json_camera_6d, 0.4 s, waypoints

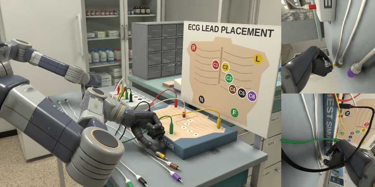R 51 158 777, 53 74 -42, 79 -24 57, 4, tips 15 33 124, 15 61 125, 6 43 75, -10 40 66, -22 39 60. L -260 -27 1350, -37 32 87, -87 21 -45, 5, tips 15 -32 124, 15 -61 125, 7 -43 74, -10 -40 66, -21 -39 60. Base. Camera 422, -1 -95 -31
{"right": {"position": [0.051, 0.158, 0.777], "rotation": [-0.314, 0.631, 0.709, 0.788, -0.243, 0.566], "gripper": 0.004, "thumb": [0.015, 0.033, 0.124], "index": [0.015, 0.061, 0.125], "middle": [0.006, 0.043, 0.075], "ring": [-0.010, 0.040, 0.066], "little": [-0.022, 0.039, 0.060]}, "left": {"position": [-0.260, -0.027, 1.350], "rotation": [0.324, 0.925, -0.200, -0.870, 0.209, -0.446], "gripper": 0.005, "thumb": [0.015, -0.032, 0.124], "index": [0.015, -0.061, 0.125], "middle": [0.007, -0.043, 0.074], "ring": [-0.010, -0.040, 0.066], "little": [-0.021, -0.039, 0.060]}, "base": [0.000, 0.000, 0.000]}

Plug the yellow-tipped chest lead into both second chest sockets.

{"right": {"position": [0.052, 0.176, 0.783], "rotation": [-0.311, 0.631, 0.711, 0.793, -0.241, 0.560], "gripper": 0.005, "thumb": [0.015, 0.032, 0.124], "index": [0.015, 0.061, 0.125], "middle": [0.006, 0.043, 0.075], "ring": [-0.010, 0.040, 0.066], "little": [-0.022, 0.039, 0.060]}, "left": {"position": [-0.259, -0.007, 1.355], "rotation": [0.328, 0.924, -0.198, -0.866, 0.210, -0.454], "gripper": 0.005, "thumb": [0.015, -0.032, 0.124], "index": [0.015, -0.061, 0.125], "middle": [0.007, -0.043, 0.074], "ring": [-0.010, -0.040, 0.066], "little": [-0.021, -0.039, 0.060]}, "base": [0.000, 0.000, 0.000]}
